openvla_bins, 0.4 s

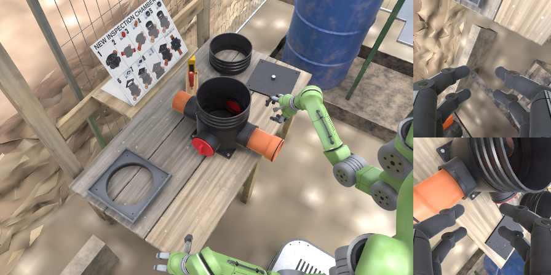R 298 -123 1467, -39 10 92, -32 -95 -3, 46, tips 18 -31 146, 18 31 147, -18 31 147, -18 -31 147. L -134 426 1099, -54 30 79, 82 37 43, 33, tips 18 24 146, 18 -25 147, -18 -24 146, -18 24 147. Base. Camera 1474, 0 -55 -83

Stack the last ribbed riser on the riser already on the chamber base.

127 129 127 128 128 128 93 128 128 128 128 128 128 128 128 128 128 128 128 127 129 128 128 128 128 66 128 128 128 128 128 128 128 128 128 128 128 128 130 118 129
